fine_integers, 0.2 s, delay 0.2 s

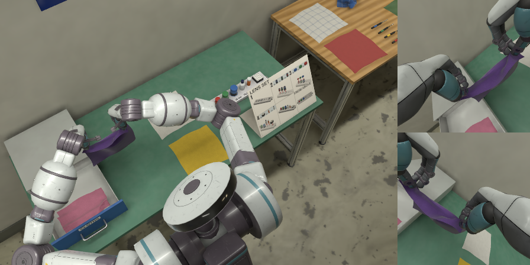R 732 13 355, 0 0 -100, 99 12 0, 0, tips 22 51 152, 30 69 155, 6 68 154. L 737 195 355, 1 0 -100, -98 19 -1, 0, tips 22 -52 151, 30 -70 155, 6 -66 152. Base. Camera -260 201 1742, 46 -27 -85, -57 -82 -5
73215,1254,35527,20799,23542,28,0,2206,5106,15203,2954,6942,15461,564,6785,15392,73743,19481,35522,-19948,24166,-45,0,2187,-5208,15126,3024,-6996,15456,592,-6608,15236,0,0,0

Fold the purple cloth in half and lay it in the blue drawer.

71365,6560,35754,20652,23702,-49,0,2405,6812,14511,2908,5594,14947,612,6149,15094,71706,24790,35762,-20088,24044,-36,52,2386,-6660,14544,2968,-5668,14913,603,-6567,15178,5,-20,-1
